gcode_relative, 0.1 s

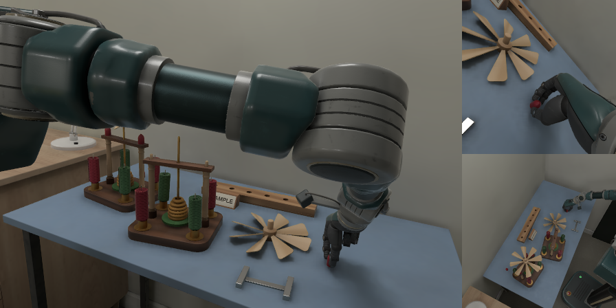R 570 -361 827, 0 0 -100, 87 50 0, 11, tips 15 32 124, 24 59 125, 6 58 125, -9 40 58, -21 40 53. Base. Camera -104 -580 1248, 76 59 -28, 62 -78 6

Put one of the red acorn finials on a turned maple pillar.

G91 G1 X-3.3 Y10.9 Z15.3 A0.0 B0.0 C0.0 S0.0
M100 (index) -0.4 -1.3 -1.0
